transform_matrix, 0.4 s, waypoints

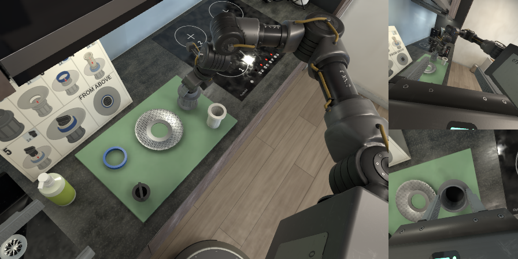R 543 -465 1026, 32 -6 -95, -19 -98 0, 59. L 466 90 1295, -9 -99 -10, -98 7 17, 110. Camera 305 58 1722, 17 -48 -86, -85 -52 12
right matrix: 0.929 -0.190 0.317 0.543 -0.179 -0.982 -0.062 -0.465 0.323 0.001 -0.946 1.026; gripper: 0.059
left matrix: 0.162 -0.983 -0.088 0.466 -0.111 0.071 -0.991 0.090 0.981 0.170 -0.098 1.295; gripper: 0.110

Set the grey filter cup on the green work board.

right matrix: 0.947 0.074 0.313 0.505 0.071 -0.997 0.019 -0.322 0.314 0.004 -0.950 1.027; gripper: 0.053
left matrix: 0.162 -0.983 -0.088 0.467 -0.110 0.070 -0.991 0.090 0.981 0.170 -0.097 1.295
